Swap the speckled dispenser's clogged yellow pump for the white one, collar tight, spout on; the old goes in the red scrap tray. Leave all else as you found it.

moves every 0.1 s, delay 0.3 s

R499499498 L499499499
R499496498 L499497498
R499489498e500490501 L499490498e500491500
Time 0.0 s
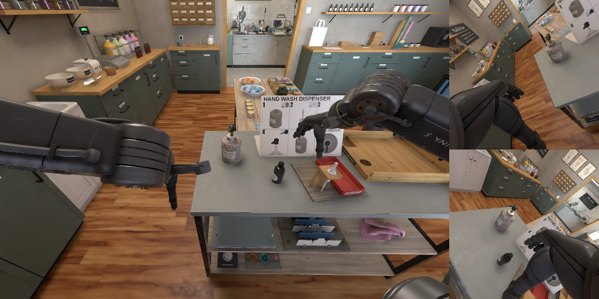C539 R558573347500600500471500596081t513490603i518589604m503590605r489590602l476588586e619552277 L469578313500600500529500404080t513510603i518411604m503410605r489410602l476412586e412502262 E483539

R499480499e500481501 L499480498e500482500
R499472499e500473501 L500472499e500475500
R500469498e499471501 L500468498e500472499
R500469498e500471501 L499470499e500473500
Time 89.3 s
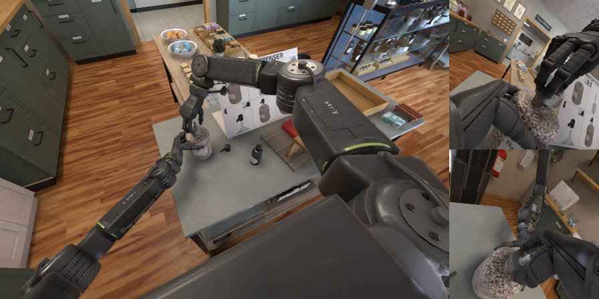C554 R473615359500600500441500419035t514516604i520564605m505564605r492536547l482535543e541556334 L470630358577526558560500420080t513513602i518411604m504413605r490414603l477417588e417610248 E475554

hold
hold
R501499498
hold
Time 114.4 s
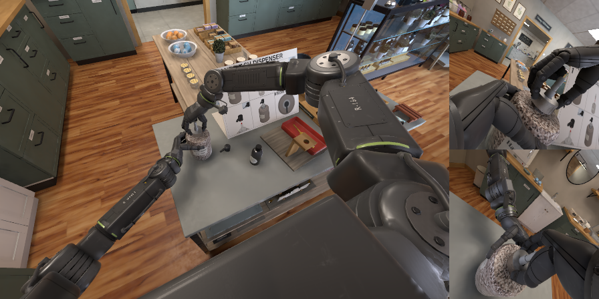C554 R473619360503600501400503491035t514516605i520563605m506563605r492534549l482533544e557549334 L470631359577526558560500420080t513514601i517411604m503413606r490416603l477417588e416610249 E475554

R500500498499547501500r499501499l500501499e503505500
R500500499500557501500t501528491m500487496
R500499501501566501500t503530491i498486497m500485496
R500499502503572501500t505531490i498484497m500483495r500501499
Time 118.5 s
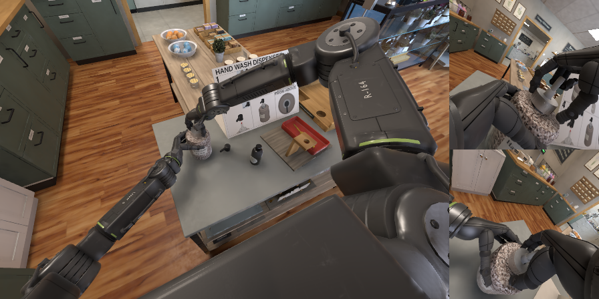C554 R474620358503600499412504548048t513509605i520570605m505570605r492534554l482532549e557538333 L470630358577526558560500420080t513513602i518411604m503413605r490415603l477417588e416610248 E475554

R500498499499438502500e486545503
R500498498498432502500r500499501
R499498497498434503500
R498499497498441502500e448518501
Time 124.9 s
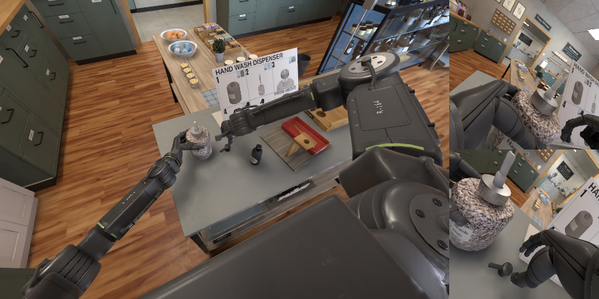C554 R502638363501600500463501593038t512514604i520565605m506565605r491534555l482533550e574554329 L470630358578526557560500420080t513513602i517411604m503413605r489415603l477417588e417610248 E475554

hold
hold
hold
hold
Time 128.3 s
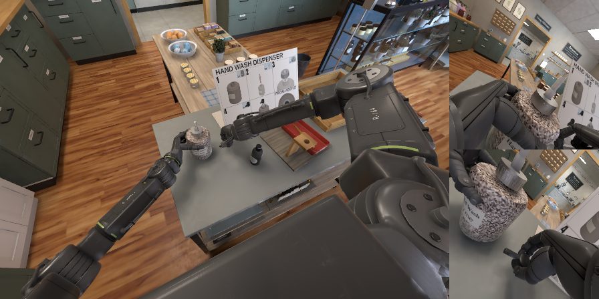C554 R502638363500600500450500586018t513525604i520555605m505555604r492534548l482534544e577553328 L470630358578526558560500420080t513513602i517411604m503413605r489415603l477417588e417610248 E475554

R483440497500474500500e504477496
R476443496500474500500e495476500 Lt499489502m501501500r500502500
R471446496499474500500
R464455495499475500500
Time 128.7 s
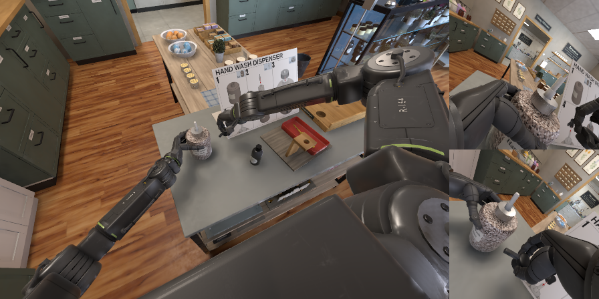C554 R499619363500600500429500571018t513525604i520555605m505555604r492534548l482535543e582544325 L470630358578526558560500420080t513513602i517411604m503413605r489415603l477417588e417610248 E475554

R457468494500475501500t500512496r500501499l500501499
R453481494500475501500
R453492494500475501500
R460499495500478501500
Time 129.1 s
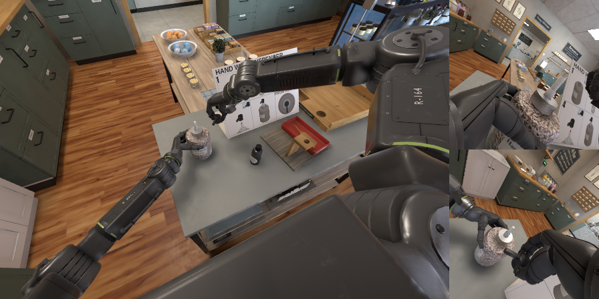C554 R490603362501600500412501548018t513525604i520555605m505555604r492534548l482535543e576537327 L470630358578526558560500420080t513513602i517411604m504413605r489415603l477417588e417610248 E475554

R472504496500482501500
R484504497500488501500
R493503498
hold
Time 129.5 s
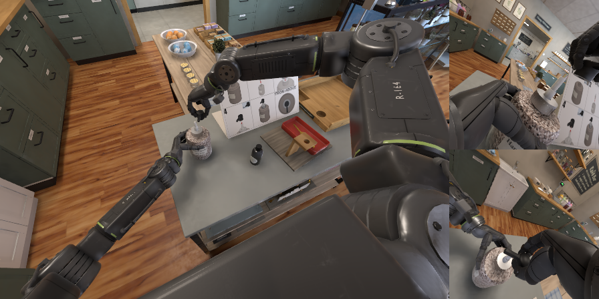C554 R475601360500600500402500521018t513525603i520555605m505555604r492535547l482535542e566539331 L470630358578526558560500420080t513513602i517411604m504413605r489415603l477417588e417610248 E475554

hold
hold
hold
hold
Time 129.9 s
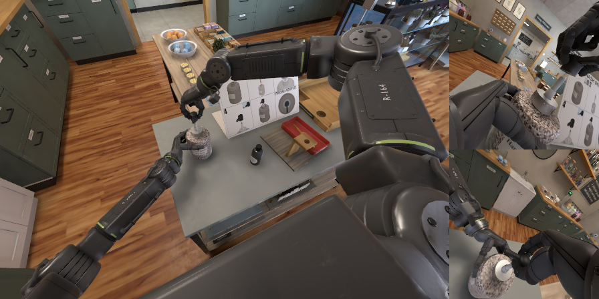C554 R473602360500600500401500515018t513525603i520555605m505555604r492535547l482535542e564541332 L470630358578526558560500420080t513513602i517411604m504413605r489415603l477417588e417610248 E475554

hold
hold
R501499499 Lt499490502m499502501r501503501
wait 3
R500501498
R501502498
R501504497
R501506497501500500500
R500508497
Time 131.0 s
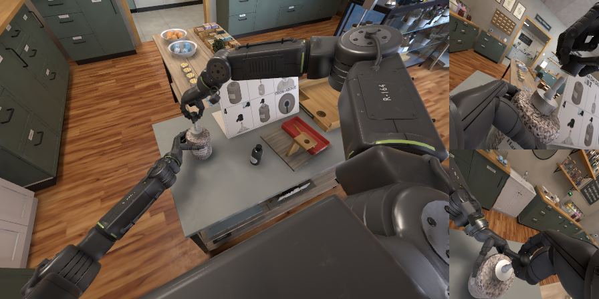C554 R473602360500600500401500516018t513525603i520555605m505555604r492535547l482535542e564541332 L470630358578526558560500420080t513513602i517411604m503413605r490415603l477417588e417610248 E475554

R500509498e497502501
R500510499e497502501
R501511499e497503501 Lr500502500
R501509499
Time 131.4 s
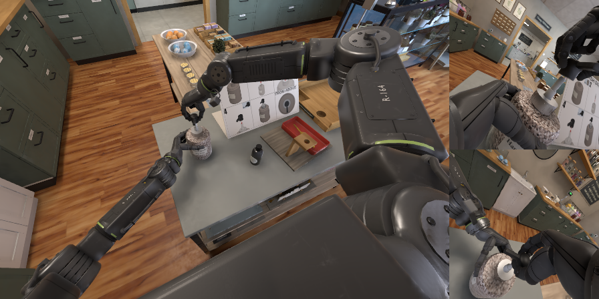C554 R473605359500600500401500515018t513525603i520555605m505555604r492535547l482535542e564542332 L470630358577526558560500420080t513513602i517411604m503413605r490415603l477417588e417610248 E475554

R501507499
hold
hold
hold
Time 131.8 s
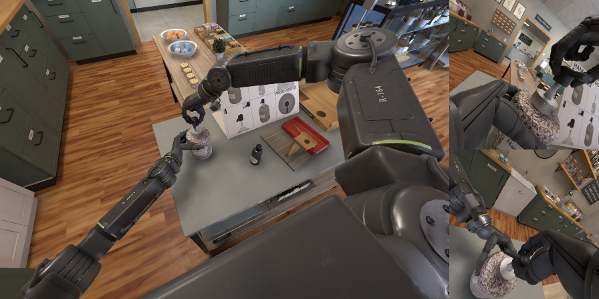C554 R473607359500600501401499515018t513525603i520555605m505555604r492535547l482535542e564542332 L470630358578526558560500420080t513513602i517411604m503413605r490415603l477417588e417610248 E475554

R500501499500498500500t500506498i499497499m500497499 Lt499495501i500503501m500501500r500501500l500499500
R500501499500497500500t500499500i500499500m500499500 L500499499t500501500i499500500m500501500r500501500l500499500
Ri500501500m500501500 Lt500501499i500499499m500499500r500499500
Rt500499500i500502500m500502500 Lt500502499i500498499m500498500r500498500l500499499
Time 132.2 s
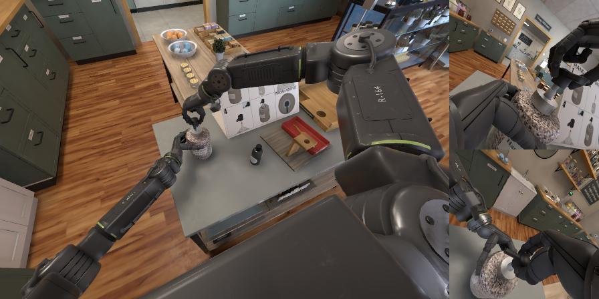C554 R473608359499600501401499515017t513525603i520555605m505555604r492535547l482535542e563543332 L470630358578526558560500420080t513513602i517411604m503413605r490415603l477417588e417610248 E475554

Rt500498500i500503500m500503500 Lt500502499i500498499m500497500r500497500l500498499
Rt500497500i500503500m500503500 Lt500502499i500497498m500496499r500497500l500496498
R500494498t500493500i500506500m500505500r500500501l500499503 Lt500507496i500491494m500488493r500490495l499488493
R501488498t500494501r500499505 L500499498t499512492i501482486m500483489r500483490l499482486
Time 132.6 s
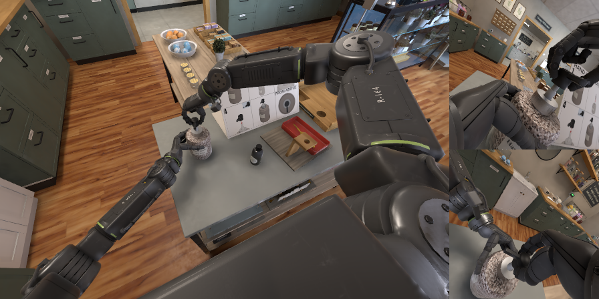C554 R473608359499600501401499513021t513523603i520557605m505557605r492535547l482535542e563543332 L470630358577526558560500420080t513516600i517410604m503412605r489414603l477418589e417610248 E475554

R502479498t500495501m500504501r500499504l501498505 L497498496t498512491i501482485m500487491r500481488
R505471499t500496501i500503501m500503501l501498503 L492497493t500507495i501488491m501490493r500487491l499491492
R514466500t500492501i500507501m500508501r500499504l501498503 L485495488t501503497i500496498l499496495
R524463501t500488500i500512500m500512500l500499502e523487491 L478492483r500498498l499497496
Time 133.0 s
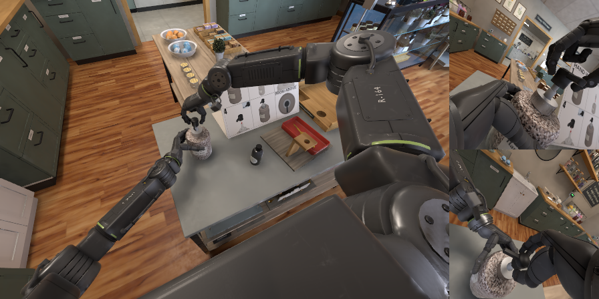C554 R473606359499600501401499513033t512517604i520562605m505562605r492535549l481534545e564542332 L470630358577526558560500420080t513525595i517399596m503398598r489401597l476404580e416610248 E475554

R535464501t500489500i500510500r500500504l500500502e530489488 L473487478t500500499i500501501m500499499
R540467501r500500502e533492486 L469482476i500501501
R536474501e529495487 L467476474
R528481501l500500501 L467473475
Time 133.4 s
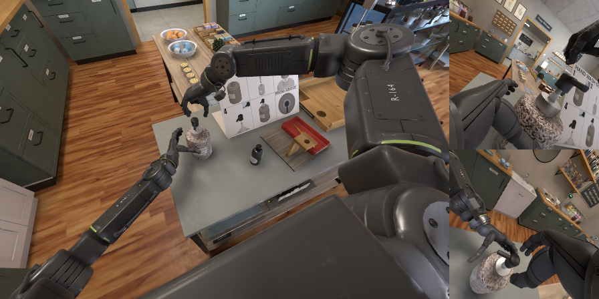C554 R480594360499600501401499513055t512506605i520573605m505573605r492533554l482532549e571538329 L464628353577526558560500420080t513530591i518391591m504392593r489391590l475398574e410609243 E475554

R517488500 L472475479
L479480484
L488488490
L494494494
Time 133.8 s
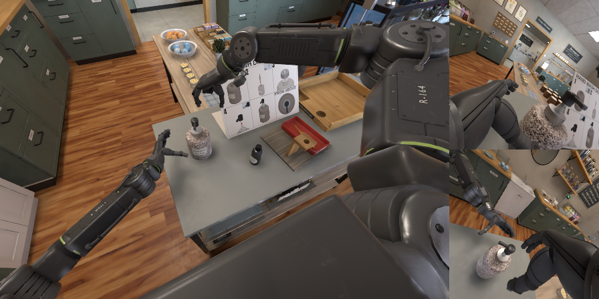C554 R489588361499600501401499513060t512503605i520575606m505575605r492533555l482533550e579537326 L453621346577526558560500420080t513529591i518392592m503392593r489391590l475398574e399603236 E475554

hold
hold
hold
hold
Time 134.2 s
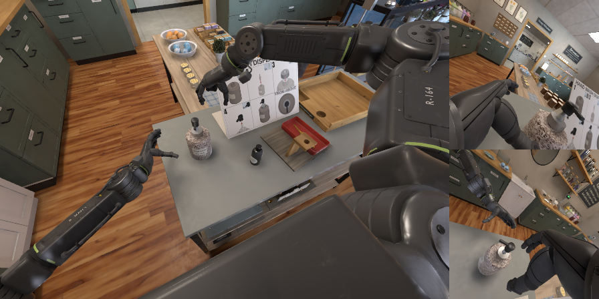C554 R490587361499600501401499513060t512503605i520575606m505575605r492533555l482533550e580537325 L451618344577526558560500420080t513529591i518392592m503392593r489391590l475398574e396600234 E475554

hold
hold
R499500498
hold
hold
R500499498
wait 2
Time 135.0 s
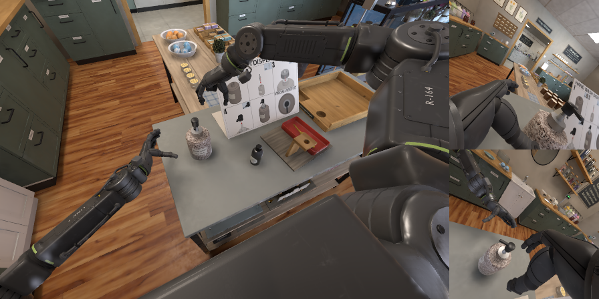C554 R490587360499600501401499513060t512503605i520575606m505575605r492533555l482533550e580537325 L450618344577526558560500420080t513529591i518392592m503392593r489391590l475398574e395600234 E475554

hold
hold
hold
hold
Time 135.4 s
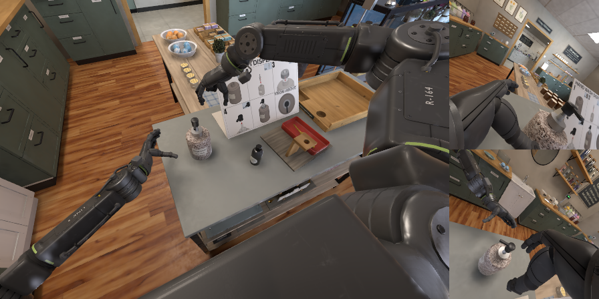C554 R490587360499600501401499513060t512503605i520575606m505575605r492533555l482533550e580537325 L450618344577526558560500420080t513529591i518392592m503392593r489391590l475398574e395600234 E475554

hold
hold
hold
hold
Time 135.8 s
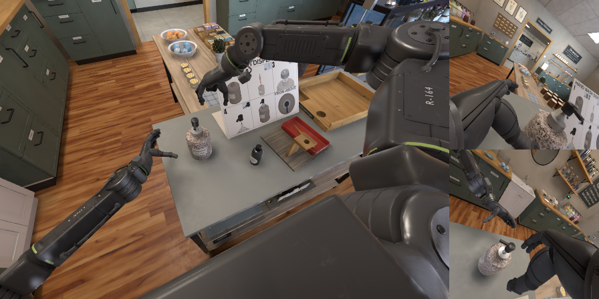C554 R490587360499600501401499513060t512503605i520575606m505575605r492533555l482533550e580537325 L450618344577526558560500420080t513529591i518392592m503392593r489391590l475398574e395600234 E475554

done
